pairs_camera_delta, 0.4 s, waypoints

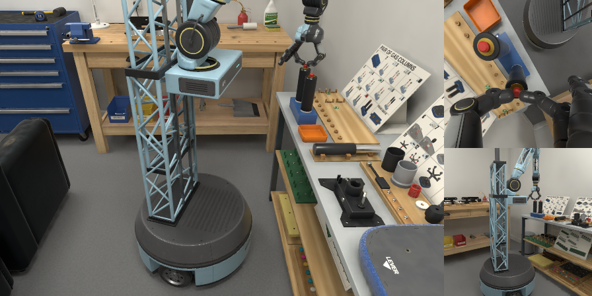R 370 -370 1415, 0 84 54, -84 -30 46, 7, tips 0 -19 159, 30 104 172, 0 11 160, -30 106 172. Base. Camera 1450, 1 -84 -55

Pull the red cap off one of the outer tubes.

position x=+1 y=+2 z=+0 rotation rx=+0.0 ry=+0.1 rz=+0.1 grip=-7 thumb thumb_x=+0 thumb_y=+6 thumb_z=-4 index index_x=+0 index_y=+8 index_z=-6 middle middle_x=+0 middle_y=-4 middle_z=-2 ring ring_x=+0 ring_y=+12 ring_z=-9 | base forward=+0 left=+0 turn_left=+0.0
